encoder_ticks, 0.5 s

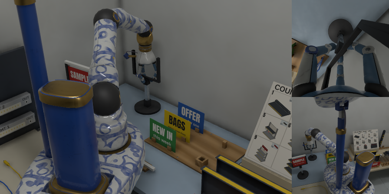R joints -24 57 -32 71 31 61 9, 634 63 153, -1 0 -100, 94 -34 -1, 30, tips 0 -22 144, 21 12 145, -20 11 145. Torso joints 584. Base. Camera -1015 -550 1071, 81 30 -50, 33 -94 -4
1776,2692,1683,2859,2397,2739,2147,30,0,-22,144,21,12,145,-20,11,145,584,0,0,2048

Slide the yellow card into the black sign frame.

1771,2645,1670,2843,2372,2797,2163,46,0,-31,146,27,15,146,-26,15,146,584,0,0,2048
